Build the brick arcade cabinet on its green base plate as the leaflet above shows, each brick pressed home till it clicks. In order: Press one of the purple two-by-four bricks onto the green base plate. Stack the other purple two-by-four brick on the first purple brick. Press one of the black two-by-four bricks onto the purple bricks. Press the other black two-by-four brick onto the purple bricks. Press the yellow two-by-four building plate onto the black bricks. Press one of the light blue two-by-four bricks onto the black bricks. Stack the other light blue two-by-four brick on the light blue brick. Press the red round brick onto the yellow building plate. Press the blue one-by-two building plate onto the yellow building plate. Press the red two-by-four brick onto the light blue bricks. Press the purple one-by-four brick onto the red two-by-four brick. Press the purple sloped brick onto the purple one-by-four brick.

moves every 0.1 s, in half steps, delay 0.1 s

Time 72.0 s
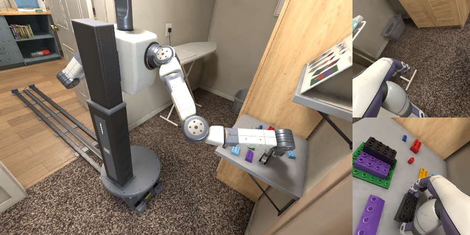C537 R621647383500600500568500573059t515510624i524584626m506584625r490540566l479539559e526604371 L413655559500600500405500468096t515512623i521394624m504394625r487393622l472396602e339625493

R500476500500516500500t503542488i498478496m499477494r500500497
R498454502500532500500r500500497l501500498
R492446512500550500500r500500497l500500498
R487450523500564500500i499478497r500500497l500500498e460522496
R481458537500570500500e464532506
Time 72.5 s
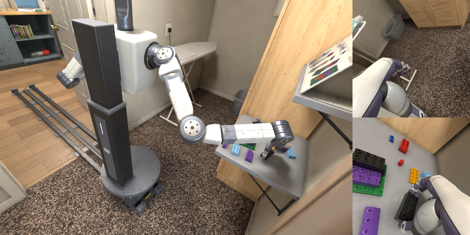C537 R620639384500600500583500556057t515511624i523584625m506583625r490540561l479540555e522603368 L413655559500600500405500468096t515512623i521394624m504394625r487393622l472396602e339625493

R477464546500572500500t503542488r500501497l500501498e473526508
R472472553500572500500e486520509
R469478558500570502500
R468488562500570502500r500501499l500501498
R468498562500568500500
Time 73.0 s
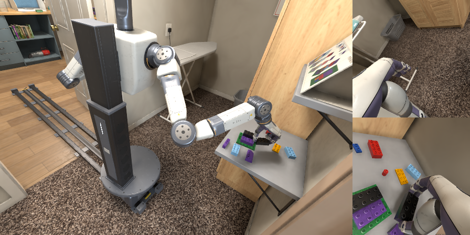C537 R614630396500600500600500494057t515511624i524584625m506584625r490540558l479541552e516610371 L413655559500600500405500468096t515512623i521394624m504394625r487393622l472396602e339625493

R471514555500558500500e525512519
R477524544500544500500r500501499e521504510
R487520523500524502500e513500505
R496508509
Rr499501499
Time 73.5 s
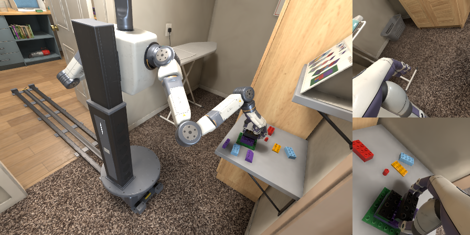C537 R607633409501600500587499451057t515511624i524584625m506584625r490542556l478541551e521613375 L413655559500600500405500468096t515512623i521394624m504394625r487393622l472396602e339625493

hold
R500502500
R498510498
R495520497
R495524497
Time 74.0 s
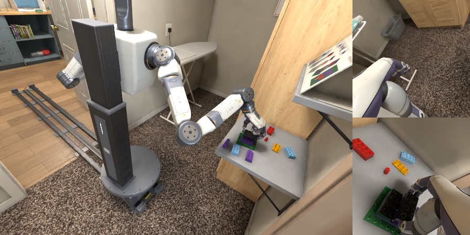C537 R607635409500600500587500451057t515511624i524584625m506584625r490543556l478541551e521613375 L413655559500600500405500468096t515512623i521394624m504394625r487393622l472396602e339625493

R498524500
R503516503
R503510503
R502506502
R500506500
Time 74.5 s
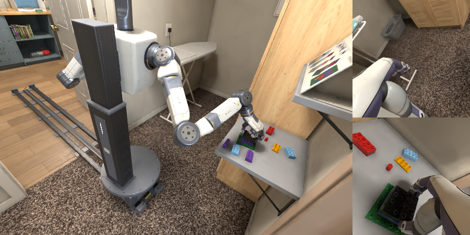C537 R606639409500600500587500451057t515511624i524584625m506584625r490543556l478541551e519615375 L413655559500600500405500468096t515512623i521394624m504394625r487393622l472396602e339625493

R500506500
R500508500
R500516500
R500526500
R500530500500500502500
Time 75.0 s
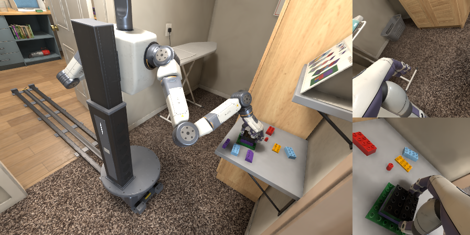C537 R607640409501600500587499451057t515511624i524583625m506583625r490543556l478541551e518615376 L413655559500600500405500468096t515512623i521394624m504394625r487393622l472396602e339625493

R500536498
R500538498
R498534498
R498534498
hold
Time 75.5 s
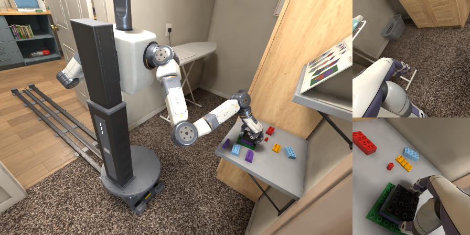C537 R607641409502600500587498451057t514511624i524583625m506583624r490543556l478541551e518616376 L413655559500600500405500468096t515512623i521394624m504394625r487393622l472396602e339625493

R498524500e497498497
R498514500e499494494
R500508498
R498504500
R498504500
hold
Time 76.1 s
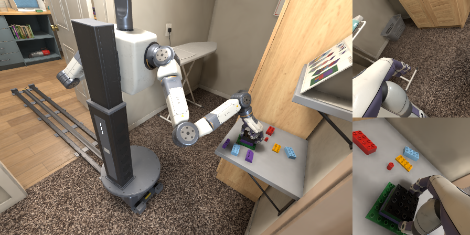C537 R607641409501600500587499451057t515511624i524583625m506583624r490543556l478541551e518615375 L413655559500600500405500468096t515512623i521394624m504394625r487393622l472396602e339625493

hold
Rt502533493i499484498m500484497
R500502500t501512499i500495500m500494499
R500500500t500499500i500501500m500501500
R500498500t500497500i500503500m500503500
R498488500t500496500i500505500m500505500
R498476500t500490499i500510500m500510500r500500503l500499504
R500468500t500493500i500506500m500507501r500499504l500499503
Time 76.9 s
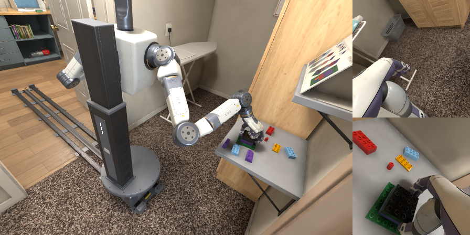C537 R606640409500600500587500451064t515507624i524586625m506586625r490543556l478541551e518614375 L413655559500600500405500468096t515512623i521394624m504394625r487393622l472396602e339625493

R502468500t500498500i500501500m500501501r500498507l501498506
R500480500i500497500r500499504l501499503
Rt500503500m500497500r500500504
R500500500r500500502l500500502
Rr500500502
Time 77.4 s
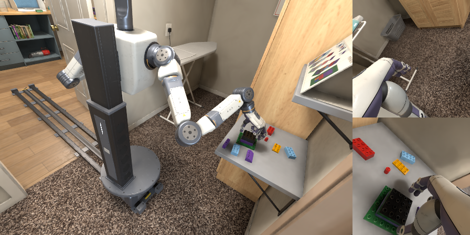C537 R606634409500600500587500451072t515503624i524590625m506590625r490541563l479539556e520613375 L413655559500600500405500468096t515512623i521394624m504394625r487393622l472396602e339625493

Rr500500502
Rt500499501i499502501m500494499
Rt500494501i496508501m499478491r500499501
Rt500488500i493512500m499458469r500499501
Rt500487498i493512498m500462455l501500501
Rm501479461
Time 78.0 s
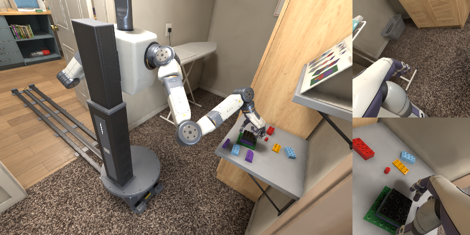C537 R606634409500600500587500451070t515497625i520598626m505565614r490540566l478539558e521613375 L413655559500600500405500468096t515512623i521394624m504394625r487393622l472396602e339625493

Ri498503499
Rm500499493l500500501
hold
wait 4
Rt501502501i500499501
R506492499500502500500t500515501i499489501
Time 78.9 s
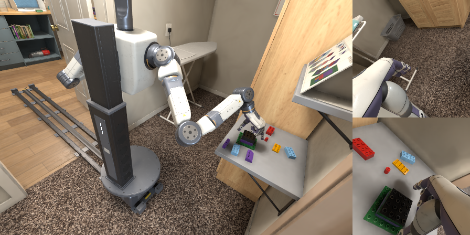C537 R606634409500600500587500451071t515488623i516605624m506543575r490540566l478539560e521613375 L413655559500600500405500468096t515512623i521394624m504394625r487393622l472396602e339625493

R514486497500506500500t500516499
R524486497500514500500i499485495
R532492495500522500500t500508493i500487488
R540498494500528500500t501511486i501486483
R543502493500532500500t501510486i502489488e551486520
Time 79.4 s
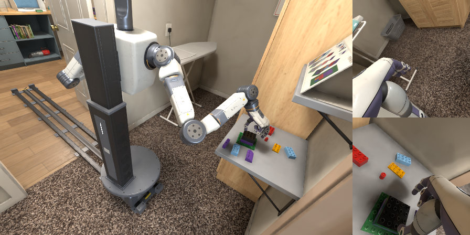C537 R611632408500600500582500443044t515506621i515586620m506543575r490540566l478539560e526612377 L413655559500600500405500468096t515512623i521394624m504394625r487393622l472396602e339625493

R548504494500534500500t501507490i501496494
R548506494500534500500t500504495i500497499
R546508494498534500500t500503498i500499500
R546510494498534498500
R547510492500534498500
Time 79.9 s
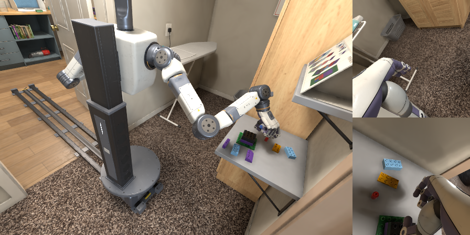C537 R623633406499600500561501421027t516518607i516575608m506543575r490540566l478539560e540609384 L413655559500600500405500468096t515512623i521394624m504394625r487393622l472396602e339625493

R545512492500534500500
R545514492500534500500
R548516494500532500500e546474535
R546520494500532498500e547472537
R543520493500532498500
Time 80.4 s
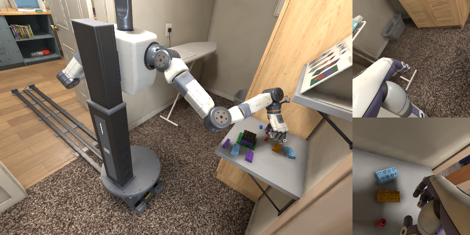C537 R636637405499600501533501406026t516518607i516575608m506543575r490540566l478539560e553604393 L413655559500600500405500468096t515512623i521394624m504394625r487393622l472396602e339625493

R536522494500528500500
R530520496500522500500
R522520495498512498500
R514520497500506498500
R504514499500502500500
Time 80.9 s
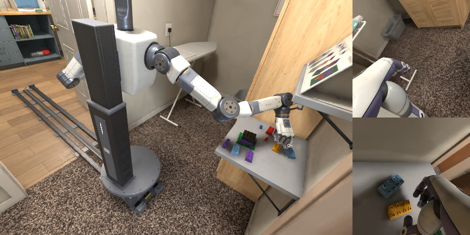C537 R645642403500600500511500401026t516519607i516575608m506543575r490540566l478539560e562599404 L413655559500600500405500468096t515512623i521394624m504394625r487393622l472396602e339625493

hold
hold
R500514500
R500528500
R500530500
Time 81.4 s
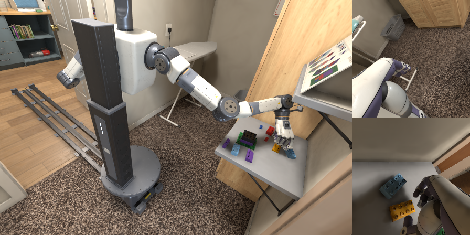C537 R645645403500600500511500401026t516519607i516575608m506543575r490540566l478539560e562600405 L413655559500600500405500468096t515512623i521394624m504394625r487393622l472396602e339625493

R502522500
R500516500
R500512500
R500508500
hold
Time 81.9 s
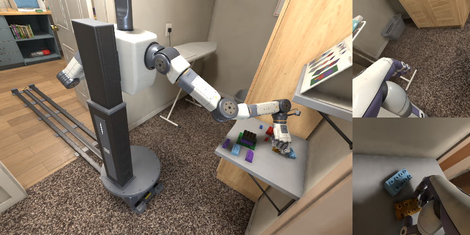C537 R646651403500600500510500401026t516519607i516575608m506543575r490540566l478539560e562602407 L413655559500600500405500468096t515512623i521394624m504394625r487393622l472396602e339625493

hold
hold
Rt501504500i501495500
R500500502
Rt501504500i501495500
Ri500495500
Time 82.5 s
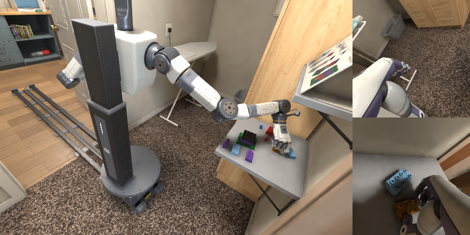C537 R646651403500600500511500401020t517522607i517571608m506543575r490540566l478539560e562602407 L413655559500600500405500468096t515512623i521394624m504394625r487393622l472396602e339625493

Ri500495500
Rt500503500i500495500
Rt500503500i501495500
Rt500500499i500499499
Rt500502499i501497498m500500499r500500499l501500499
Rt500504498i500496498m500500497r500500497l501500497
Rt500505498i501495498
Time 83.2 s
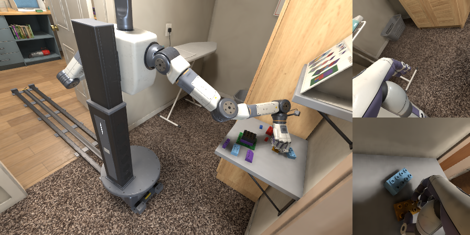C537 R646651403500600500511500401016t517524606i517566608m506543574r490540566l479539560e562602407 L413655559500600500405500468096t515512623i521394624m504394625r487393622l472396602e339625493

Rt500505498i501494498m500500497r500500497l500500497
Rt500505498i501493497m500500497r500500497l500500498
Ri501492497m500500497l501500498
Rm501500497r500500497l501501498
hold
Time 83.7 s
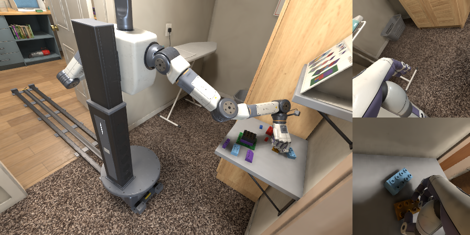C537 R646651403500600500511500401015t517525607i517567608m506543569r490540561l479539555e562602407 L413655559500600500405500468096t515512623i521394624m504394625r487393622l472396602e339625493

Rm500500497r500501497l500500498
R500500500m500500497l500500498
R500494500
R500482500500492500500m500501498r500501498l500501498
R500470500500480500500
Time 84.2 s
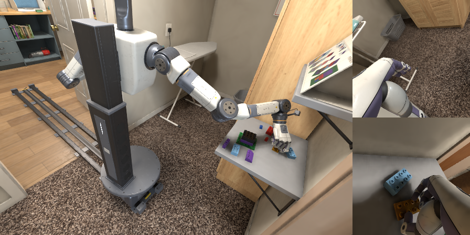C537 R646650403500600500511500401015t517525607i517567608m507543565r490541558l479540552e562602407 L413655559500600500405500468096t515512623i521394624m504394625r487393622l472396602e339625493

R500464498500464500500
R500466500500446500500t500506497m500501499r499501499l500501500
R496470501500434500500
R492474502502432500500
R488476503502432500500e453504443
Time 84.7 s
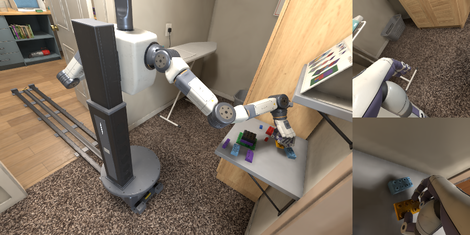C537 R645642403500600500553500415016t517525607i517567608m506545563r490542556l478542551e556601395 L413655559500600500405500468096t515512623i521394624m504394625r487393622l472396602e339625493

R483476506500430500500r500501499
R479478507500430500500
R477480505500432500500
R475482505500430500500
R473484508500432500500
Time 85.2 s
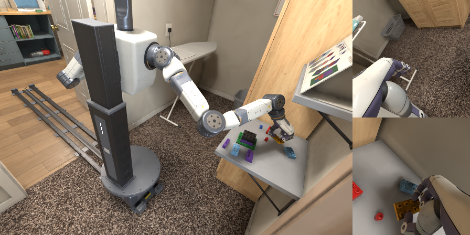C537 R640636405500600500593500464016t517525607i517567608m506545563r490543556l478542551e543603382 L413655559500600500405500468096t515512623i521394624m504394625r487393622l472396602e339625493

R471484508500432500500e463498471
R469486509500430500500e467494472
R467486509502430500500e473494477
R467488509502432500500
R465488510500430500500
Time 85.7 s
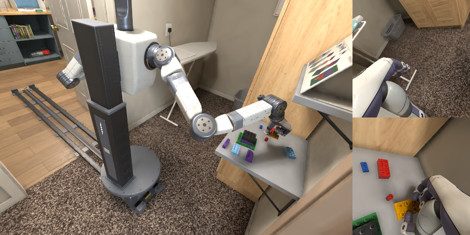C537 R632631407500600500596500526016t517525607i517567608m506545563r490543556l478542551e534603375 L413655559500600500405500468096t515512623i521394624m504394625r487393622l472396602e339625493

R465490510500430500500
R464492512500430502500
R464492512500430502500
R464494512500430500500
R461496510500430500500
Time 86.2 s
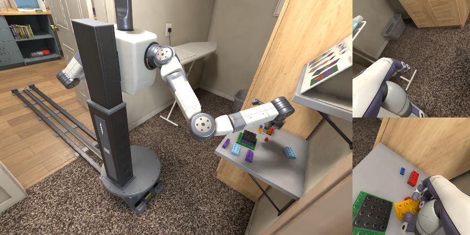C537 R622629410500600500561500579016t517525607i517567608m506545563r490543556l478542551e533601373 L413655559500600500405500468096t515512623i521394624m504394625r487393622l472396602e339625493

R461500510500430500500
R462504512500430500500
R462510512500430500500
R460514513500430502500e521480504
R461524510500440502500
